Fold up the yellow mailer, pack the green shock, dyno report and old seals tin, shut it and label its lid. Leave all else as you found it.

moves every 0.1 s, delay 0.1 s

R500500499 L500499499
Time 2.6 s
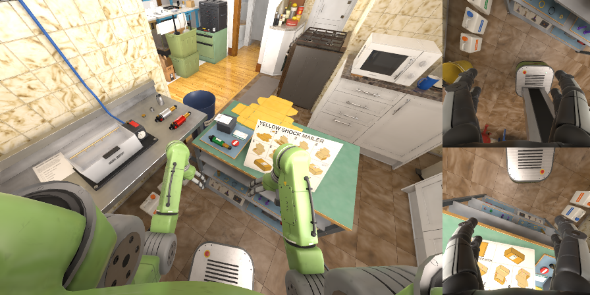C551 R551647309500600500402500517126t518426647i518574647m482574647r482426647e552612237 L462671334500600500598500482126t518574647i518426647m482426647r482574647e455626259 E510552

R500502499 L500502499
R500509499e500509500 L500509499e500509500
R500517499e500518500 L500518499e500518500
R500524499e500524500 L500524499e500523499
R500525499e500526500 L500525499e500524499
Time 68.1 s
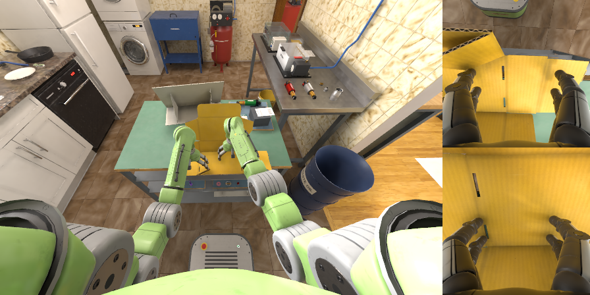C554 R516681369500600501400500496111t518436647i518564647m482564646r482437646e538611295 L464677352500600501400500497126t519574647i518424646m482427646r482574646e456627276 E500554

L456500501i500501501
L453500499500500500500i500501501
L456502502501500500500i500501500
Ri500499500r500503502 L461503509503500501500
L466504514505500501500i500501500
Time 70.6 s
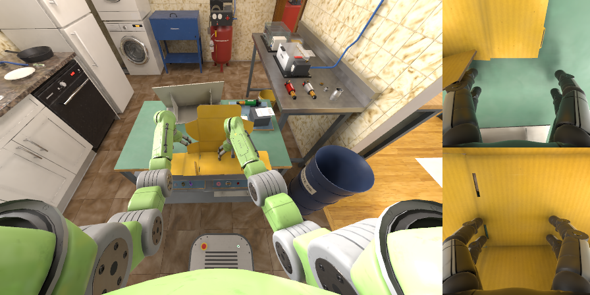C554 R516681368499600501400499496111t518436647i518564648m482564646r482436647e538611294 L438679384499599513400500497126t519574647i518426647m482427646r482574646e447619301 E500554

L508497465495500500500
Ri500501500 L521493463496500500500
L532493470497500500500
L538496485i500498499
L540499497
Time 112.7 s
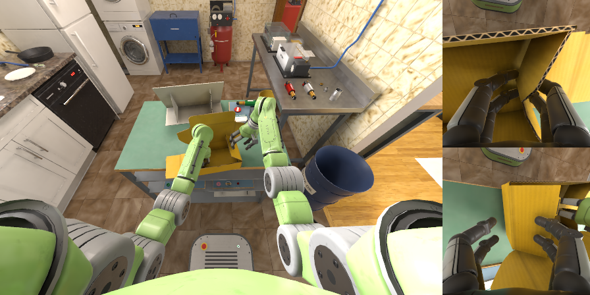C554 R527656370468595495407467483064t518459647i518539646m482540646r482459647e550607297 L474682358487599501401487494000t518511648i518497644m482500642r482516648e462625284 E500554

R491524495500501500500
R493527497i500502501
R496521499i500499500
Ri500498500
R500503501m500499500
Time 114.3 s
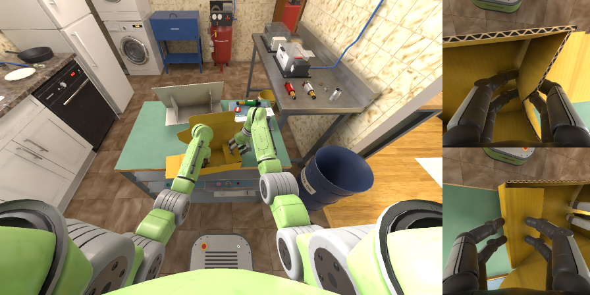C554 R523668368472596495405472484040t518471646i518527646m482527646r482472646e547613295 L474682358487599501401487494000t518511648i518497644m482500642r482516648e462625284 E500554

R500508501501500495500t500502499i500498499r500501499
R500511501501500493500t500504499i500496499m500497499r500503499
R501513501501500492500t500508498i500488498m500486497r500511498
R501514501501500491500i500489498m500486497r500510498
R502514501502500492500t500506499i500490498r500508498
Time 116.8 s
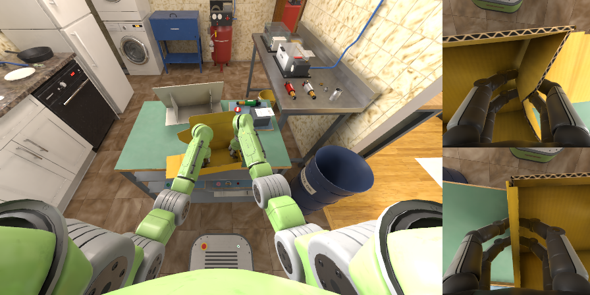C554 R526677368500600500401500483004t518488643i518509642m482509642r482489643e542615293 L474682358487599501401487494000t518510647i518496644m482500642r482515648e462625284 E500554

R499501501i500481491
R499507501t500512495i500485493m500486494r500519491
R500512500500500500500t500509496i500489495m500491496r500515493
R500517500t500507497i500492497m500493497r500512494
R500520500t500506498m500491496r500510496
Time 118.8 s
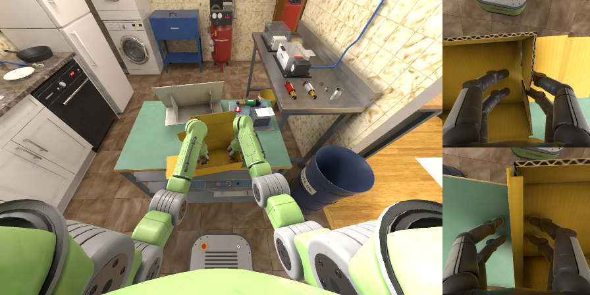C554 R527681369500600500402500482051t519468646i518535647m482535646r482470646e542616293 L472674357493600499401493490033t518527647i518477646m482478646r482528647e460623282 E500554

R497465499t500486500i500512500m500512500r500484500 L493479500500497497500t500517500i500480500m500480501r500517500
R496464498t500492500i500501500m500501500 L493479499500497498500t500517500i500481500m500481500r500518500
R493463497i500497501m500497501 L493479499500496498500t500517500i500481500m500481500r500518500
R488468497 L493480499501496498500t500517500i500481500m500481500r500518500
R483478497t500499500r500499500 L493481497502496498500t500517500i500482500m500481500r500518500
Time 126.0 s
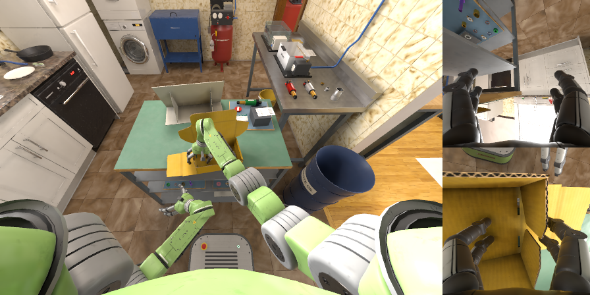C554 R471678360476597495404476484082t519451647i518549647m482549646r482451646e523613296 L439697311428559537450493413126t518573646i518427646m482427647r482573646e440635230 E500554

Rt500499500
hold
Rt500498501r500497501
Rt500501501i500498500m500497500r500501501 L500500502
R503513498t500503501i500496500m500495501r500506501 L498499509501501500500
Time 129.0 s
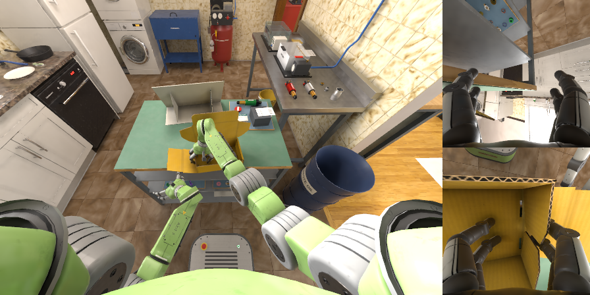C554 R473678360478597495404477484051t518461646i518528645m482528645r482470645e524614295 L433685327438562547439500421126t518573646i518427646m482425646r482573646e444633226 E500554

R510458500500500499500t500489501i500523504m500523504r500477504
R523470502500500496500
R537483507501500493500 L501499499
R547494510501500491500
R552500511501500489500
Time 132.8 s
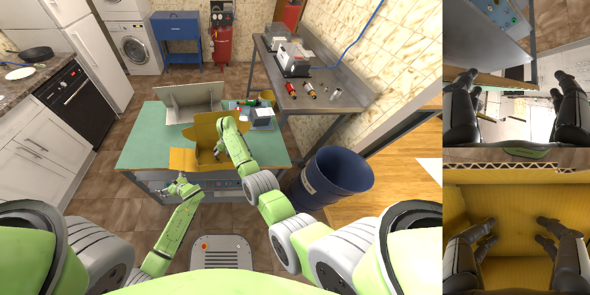C554 R508681369500600501401500484068t518458647i518542647m482542647r482458646e534615297 L435685331438562549438500422126t518573646i518427646m482427647r482573646e445635230 E500554

Rm500504500 L500495503
L500495503500501499500
L501495503
L501495503499501499500
L500495503499502499500
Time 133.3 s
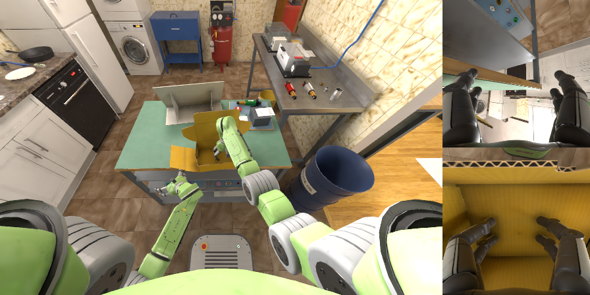C554 R508681369500600501401500484068t518458647i518542646m482543647r482458646e534615297 L435682331440563550436500423126t518573646i518427646m482427646r482573646e445634229 E500554

L500494502
Rm500501500 L500495502499501500500m500498500
L501495503499501500500
L500495503499502499500
L500496503
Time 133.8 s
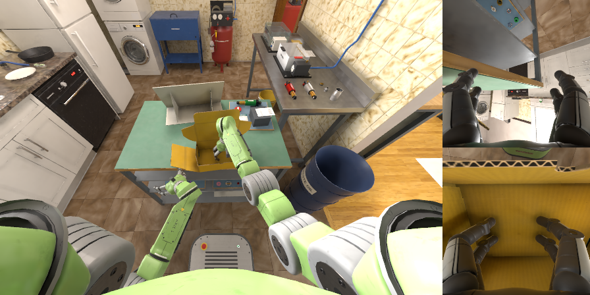C554 R508681369500600501401500484068t518458647i518542646m482543647r482458646e534615297 L435679331442564551434500425126t518573646i518427646m482426647r482573646e445633228 E500554

Rm500500501r500502502
L501500502
hold
Ri500503501 Lm500500499
L500501502
Rm500499500 L500500502
L503493503499502499500
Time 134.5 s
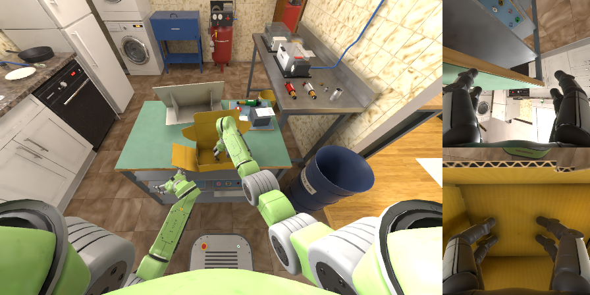C554 R508681369500600501401500484068t518458647i518542647m482543647r482458647e534615297 L435677332443565551433500426126t518573646i518427646m482428647r482573646e445633228 E500554

Rr500503501 L507484505498504498500
L508478506498505498500
L508477507498506498500m500498500
Ri500504501 L511479507498506498500
Rm500498500 L515481507497506498500
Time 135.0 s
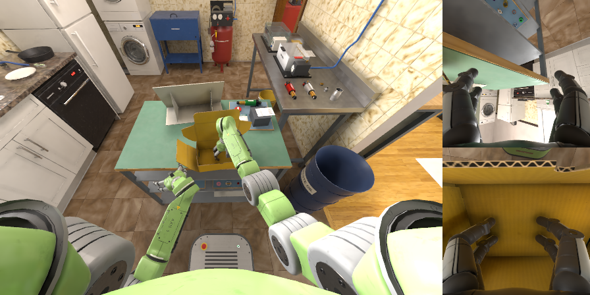C554 R508681369500600501401500484068t518458647i518542646m482543647r482457646e534615297 L439669333449567554427500431126t518573646i518427646m482427646r482573646e445631228 E500554

L517483508497506498500
L516483509497505498500t500501500i500499500m500498499r500501500
L513485510496506497500
L510487511493508495500
Rm500497501 L507487513492509494500i500498500m500499500
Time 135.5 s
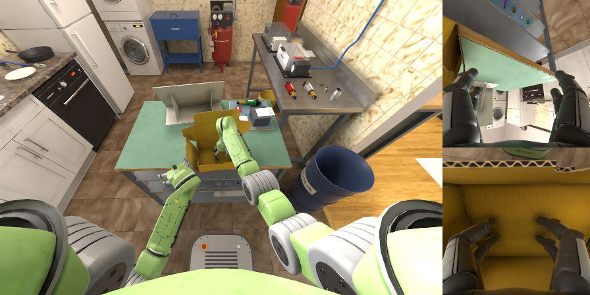C554 R508681369500600501401500484068t518458647i518542646m482543646r482458646e534615297 L447660336458572555420499440126t518574646i518428647m482426646r482574646e446630232 E500554

Rt500501500i500504502 L508488514492510494500t500497500i500500499m500503500r500497500
Rr500504502 L510491515492510494500t500495501i500505501m500507502r500494502
Rt500501499m500496500 L512493516492510493500t500491503i500512503m500514504r500487504
L513495517492510492500t500484504i500522504m500524505r500476505
Rt500499500i500505501 L513495518492509492500t500483503i500524503m500526504r500474504
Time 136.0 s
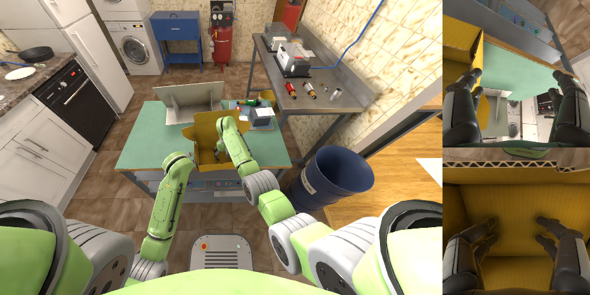C554 R508681369500600501401500484067t518459647i518542647m482543647r482458647e534615297 L452654342476583550411501455118t518569648i518435649m482432648r482568648e451628241 E500554

L512497517493509493500t500478502i500531500m500533501r500467501
Rm500501500 L511499515493508494500t500482499i500524497m500526498r500474498
L510502513494506494500t500491498i500510497m500512497r500488497
Rr500503501 L509503513494505495500t500501496i500486495m500490495r500510495
L508504512494505495500t500508497i500473496m500480497r500520497
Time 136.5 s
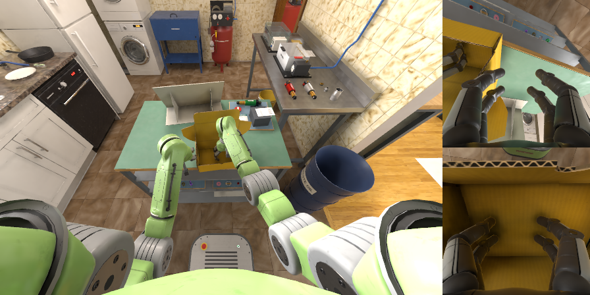C554 R508681369500600501401500484069t518458647i518542647m482540647r482458647e534615297 L459653349493591541405507468051t518540650i518473649m482472650r482528650e453626254 E500554

Rm500501500 L509503512495506495500t500497498i500484496m500493498r500507498
Rm500502500 L509503513495506495500t500500499i500485497m500495499r500505499
L509503513494505495500t500502500i500487498m500496500r500504500
L509505513494505494500t500510500i500479498m500489500r500511500
Rm500502500 L509507513494505493500t500501500i500488500m500498500r500502500
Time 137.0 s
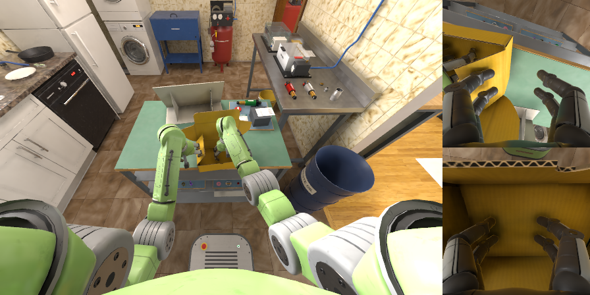C554 R508681369500600501401500484068t518458647i518542646m482541646r482458646e534615297 L463654354505595532404513477073t518544647i518454644m482457647r482543647e454623264 E500554

Rm500503500 L509509514493505493500t500504500i500486500m500496500r500504500
L509510514492505493500
L508510513493505493500i500493500m500497500r500503500
L507510513493505493500t500499500i500501501m500501500r500499500
L506510511494504494500t500498500i500508502
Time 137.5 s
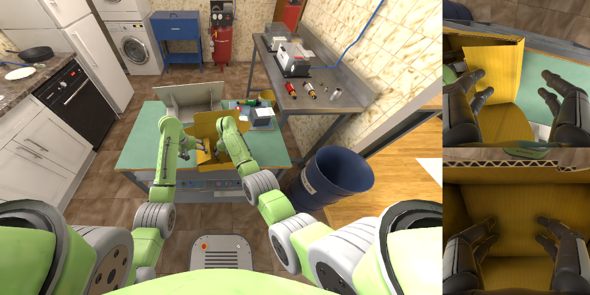C554 R508681369500600501401500484069t518458647i518542646m482543646r482458646e534615297 L468658360520596519404523484095t518550647i518439645m482450647r482550647e453619275 E500554

Rm500500501 L505510509495502495500t500496500i500511502m500504500r500496500
L504511507495502496500t500499500i500506502m500502500r500499500
Rr500502502 L503510507495502496500t500492500i500516501m500513499r500487499
Ri500504502 L503510506496501497500t500483498i500528499m500526496r500474496
L504509505497501498500t500478497i500534496m500533494r500468494
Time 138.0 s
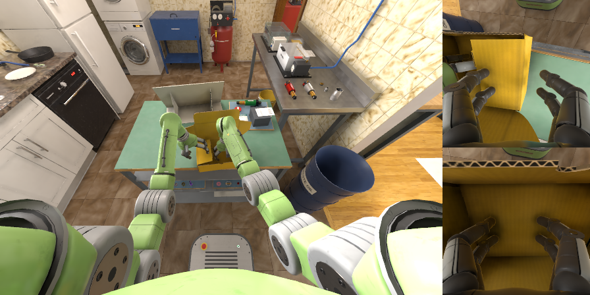C554 R508681369500600501401500484069t518458647i518542646m482543647r482458646e534615297 L471662363529595508406530487085t518547647i518446647m482453647r482547647e452616284 E500554

L504509503t500478495i500532493m500529493r500473493
R501517497i500504501 L504508503t500509502i500489501m500484503r500516503
L503507502t500516503i500477503m500472505r500524504
Rm500500499 Lt500517503i500475503m500468504r500527503
Rm500500499 Lt500505500i500492500m500480500r500509500
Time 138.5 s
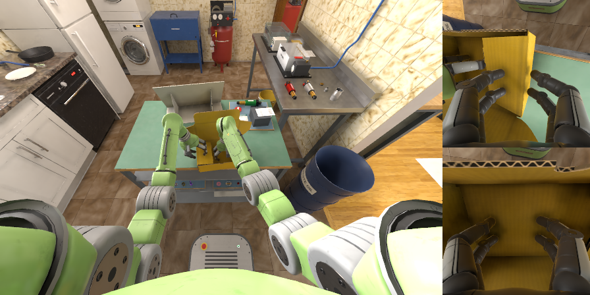C554 R508681369500600501401500484068t518458647i518542647m482542647r482458647e534615297 L473666365532595504406532487053t518535647i518467646m482466647r482534647e453617286 E500554

Rm500499500 Li500498500m500492499r500499499
Rr500502501 Li500501500m500505500r500495500
Li500499500m500504500r500499500
L501502501t500496500i500507500m500505500r500495500
Rm500501500 L502503501t500491499i500513499m500509500r500489499
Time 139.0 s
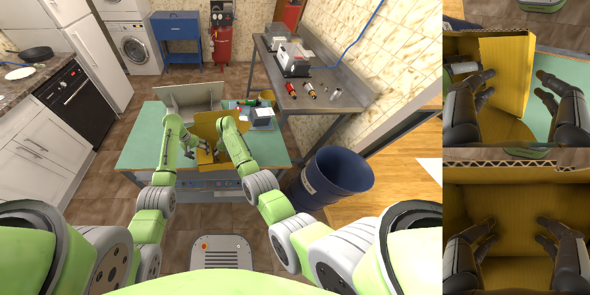C554 R508681369500600501401500484068t518458647i518542646m482542646r482458646e534615297 L473666364532595504406532487067t518540647i518457646m482453647r482542647e453617286 E500554

L502504502499500502500t500484498i500523497m500519499r500480497
L501504502t500481496i500527494m500525496r500475494
L501503502500500502500t500505501i500496501m500502500r500505501
L502503502500500502500t500507502i500491503m500498501r500507502
L503503502t500510502i500486503m500493502r500510502
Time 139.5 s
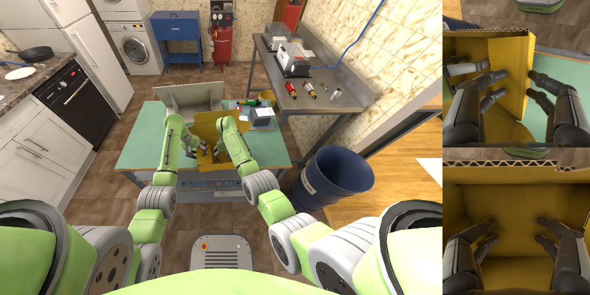C554 R508681369500600501401500484068t518458647i518542646m482542646r482458646e534615297 L473667364530595504406530487034t518527645i518477644m482474645r482527645e453617286 E500554

Rm500501501r500503502 L503504502500501502500t500501500i500495501m500500501r500501500
L502504502500501502500t500496499i500504499m500504499r500496499
L501504501499500502500t500491498i500513498m500510498r500489498
L501506501499500503500
L501509502499500505500r500491499
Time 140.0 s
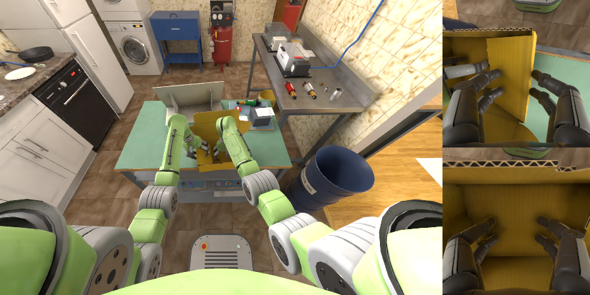C554 R508681369500600501401500484069t518458647i518542646m482542647r482458646e534615297 L474668364527596504405527487046t518532646i518470646m482470646r482531646e454617287 E500554

L501512502499500507500i500504499
L501515501498500508500m500503500
L501516501498500508500
L500516501499500508500
L500514501499500507500t500497500i500502500m500502500r500495499
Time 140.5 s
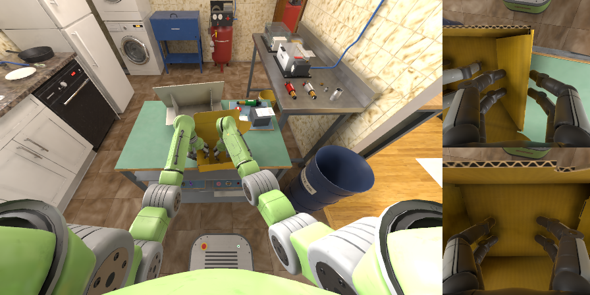C554 R508681369500600501401500484068t518458647i518542646m482542647r482458647e534615297 L474673365515599502402515487036t518528645i518475645m482475645r482527646e456618288 E500554

Ri500505501 L499513501499500507500i500504500m500504500r500494499
L498509501499500506500t500493499i500510498m500510498r500489498
L496504501499500505500t500492499i500511498m500511498r500488498
Rm500501500 L495501501499500504500t500491498i500511497m500512497r500487497
L496499501499500503500t500491498i500512497m500512496r500487496
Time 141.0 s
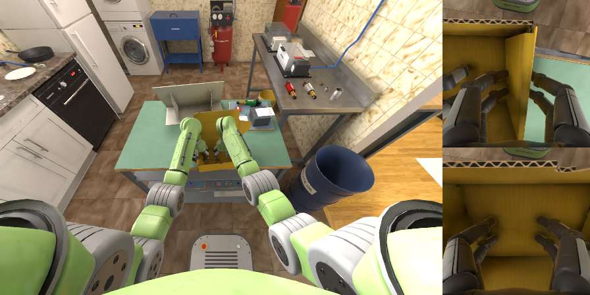C554 R508681369500600501401500484068t518458647i518542646m482542647r482458647e534615297 L472677364503600501401504487024t518522645i518481644m482481645r482521645e458619289 E500554

Rm500501500 L496499501499500503500i500513496m500514496r500487496
Lt500493498i500515495m500515495r500487496
Ri500504502 Lt500493497i500517494m500517494r500486495
Lt500492497i500518493m500518493r500485494
Ri500503502r500501502 Lt500491497i500519493m500519493r500484494
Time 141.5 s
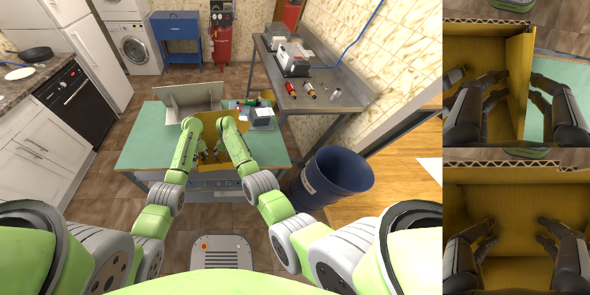C554 R508681369500600501401500484069t518458647i518543646m482543646r482459646e533615296 L471677364500600500401500487020t518518645i518482645m482482645r482518645e458618289 E500554

Lt500490496i500519492m500520492r500483493
Rm500499500 Li500520491m500521491r500481492
Lt500489495i500520491r500481491
Rr500501501 Lt500489495r500481491
Lt500486495i500516494m500516493r500478490
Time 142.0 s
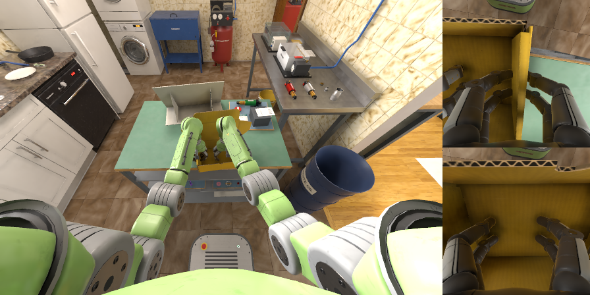C554 R508681369500600501401500484068t518458647i518542647m482542647r482458647e534615296 L471677364499600499401499486007t518514643i518491642m482491642r482513644e459618289 E500554

Lt500486495r500477490
Ri500505501 Li500517493m500517493r500476489
Lt500485493i500519491m500519491r500475487
L501502502i500519490m500519490r500476487
L501508501t500489495i500514493m500514493r500481490
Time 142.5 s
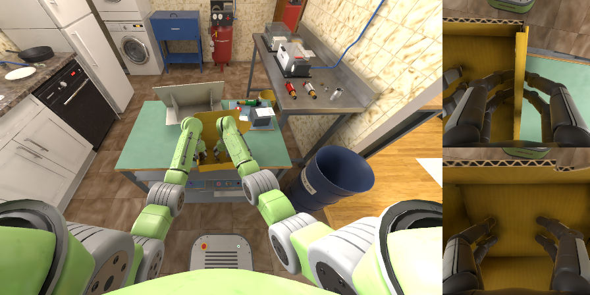C554 R508681369500600500401500484068t518458647i518541646m482542646r482457646e534615297 L471677364499600499401499486004t518512644i518492643m482492643r482512644e459618289 E500554

Rr500503502 L501514501t500491496i500510495m500510495r500484492
L500519501t500493497i500507497m500507497r500487494
L500520501t500495498r500489496
Ri500505501 Lt500496499i500506498m500506498r500491497
L501511500t500497499r500492497
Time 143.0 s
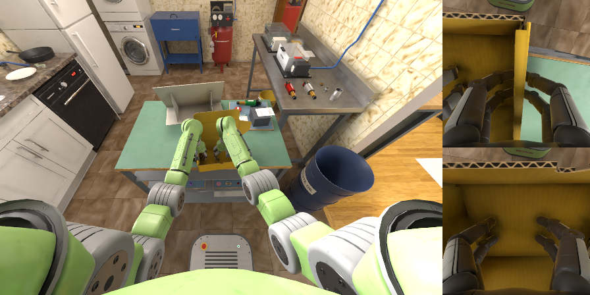C554 R508681370500600501401500484068t518458647i518542646m482542646r482458646e534615297 L470680365499600500401499486005t518512644i518492642m482491643r482512643e459619290 E500554

Li500505499m500505499r500492498
Ri500504502 Lt500497499i500504499m500504499r500493498
R501506497t500501500i500500501m500499500r500502501 L500506501t500490496i500513494m500513494r500483493
R501489497t500508499i500489499m500488499r500512499 L500502502t500483492i500522488m500522487r500474486
R501472498t500518497i500475495m500475496r500525495 L500500502i500523487m500523487r500473485
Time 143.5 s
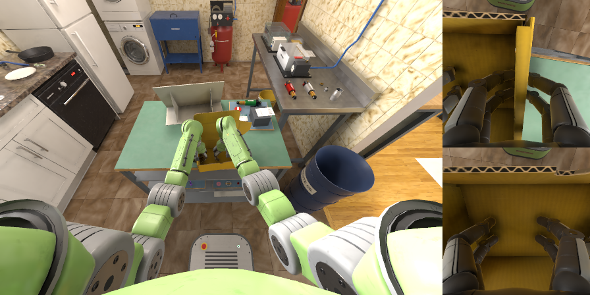C554 R508680369500600500401500484069t518458647i518542647m482542646r482458647e534615296 L470681364499600500401499487005t518512644i518492643m482492643r482512644e459620289 E500554

R500457500t500527494i500462489m500463490r500537489 Lt500484492r500475486
R500454497t500495501i500507501m500507501r500492501
R500455497t500486503
R509464493500502500500 L501500496500501500500
R522476487500505500500 L502500496500504500500
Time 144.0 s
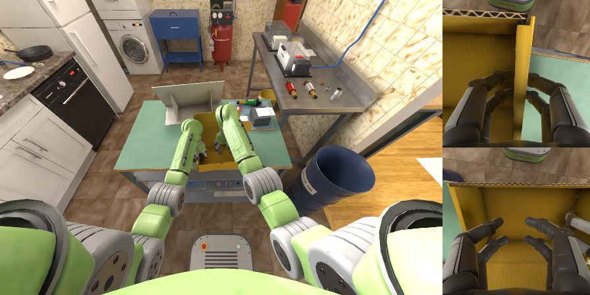C554 R508662367500600500401500484046t518467646i518529646m482529646r482471646e534608294 L470681363500600500401500487003t518512644i518492642m482492643r482511643e459619287 E500554

R532486481499507500500 L503500494500506500500
R535487480499508500500 L503500493500507500500
R535487479499508500500 L503500493500507499500
R535488479499508499500 L503500494500507499500
R526491485499506499500 L502500495500505500500
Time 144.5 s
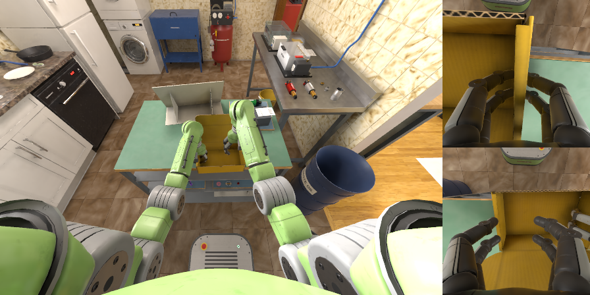C554 R523652358499600500400499496059t518462647i518538646m482537646r482462646e541608285 L471681361500600499400500496003t518511644i518492643m482492643r482511643e459620285 E500554

R512496493e505492495 Le501501500
R503499498e501494501 L500500499500501500500
Re500498502
hold
hold
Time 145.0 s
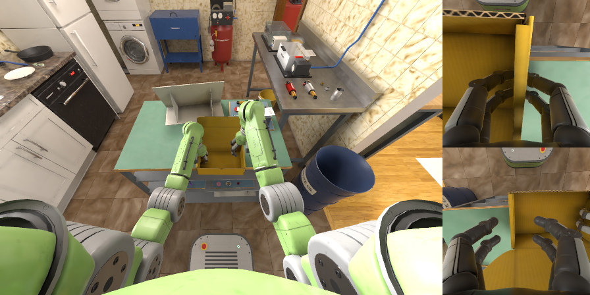C554 R530651355500600499400500501060t518462647i518538646m482537646r482462646e544607281 L472681360500600499400500501003t518511644i518492643m482492643r482511643e459621284 E500554

hold
B501497504
B504490513
B508480526
B513469538
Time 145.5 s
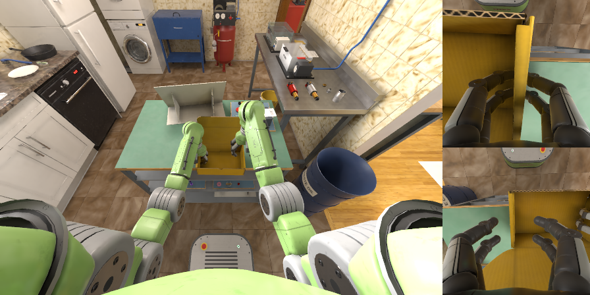C554 R530650355500600499400500501060t518462647i518538646m482537646r482462646e545607281 L473681360500600500400500501003t518512644i518492642m482492643r482511643e460621285 E500554

B518460550
B521453560
B524447568
B526443573
B528440577
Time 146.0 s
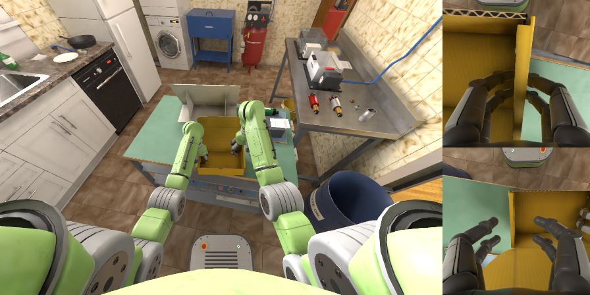C554 R530651355500600499400500501060t518462647i518538646m482537646r482462646e542607280 L472681360500600499400500501003t518512644i518492642m482492643r482511643e457621285 E500554

B529440578
B529441577
B527444573
B524448567
B520454559
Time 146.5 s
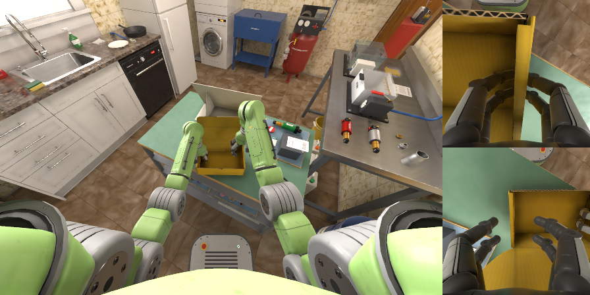C554 R529651355500600499400500501060t518462647i518538646m482537646r482462646e542607280 L471681360500600499400500501003t518512644i518492642m482492643r482511643e456621284 E500554

B517461549
R497498498 B513471538
B508481525
B503491512
hold
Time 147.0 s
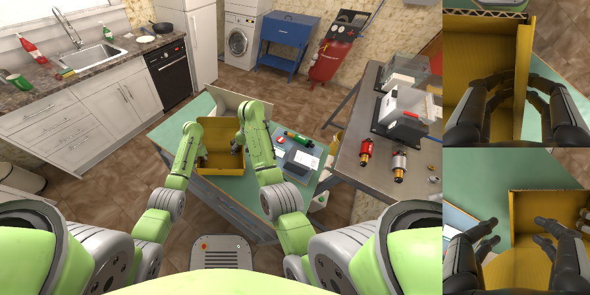C554 R529651354500600499400500501060t518462647i518538646m482537646r482462646e542607280 L471681360500600499400500501003t518512644i518492642m482492643r482511643e457621283 E500554

hold
hold
hold
hold
R525502497502491501500t500496500i500504500m500505500r500496500 Lt500490495i500514493m500515493r500485493
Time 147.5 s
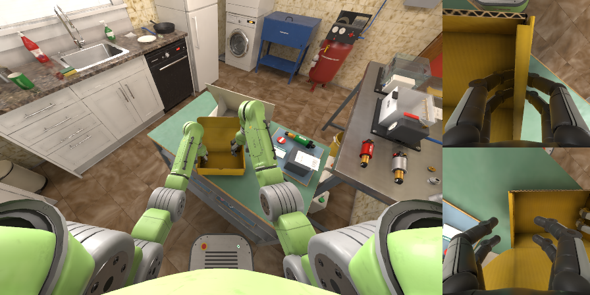C554 R530650355500600499400500501060t518462647i518538646m482537646r482462646e544607282 L472681360500600499400500501003t518512644i518492642m482492643r482511643e459621284 E500554

R547503494504483502500t500490500i500510500m500510500r500490500 Lt500498499i500503499m500503499r500497499
R558504493506479503500t500485500i500515500m500515500r500485500 Lt500501500i500499500m500499500r500501500
R558504494506479503500t500487500i500513500m500513500r500487500 Lt500501500i500499500m500499500r500501500
R557504494505479502500 Lt500501500i500498500m500498500r500501500
R556504496505479502500 L500500499t500502500i500498500m500498500r500502500
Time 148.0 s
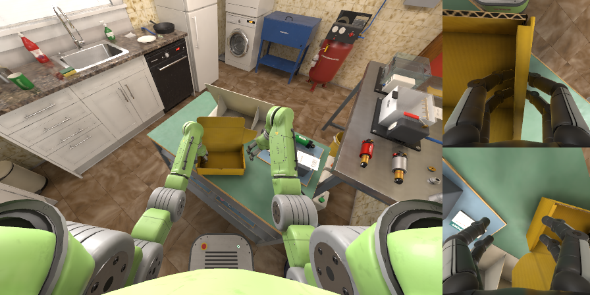C554 R554652353494600507405497470090t518446647i518553647m482553647r482447647e552609274 L472681360500600499400500501008t518514644i518490643m482490643r482513644e459621285 E500554

R551503504506479502500 L500498499t500504500i500496500m500496500r500503500
R544503514506479502500r500499500 L500492499i500497500m500497500r500503500
R534501530505479502500 L500477499i500495501m500495501r500503501
R527500543505480502500 L499462498t500503501i500493502m500494502r500504501
R522499551506480502500 L496452497500501500500t500504502i500493503m500493503r500505502
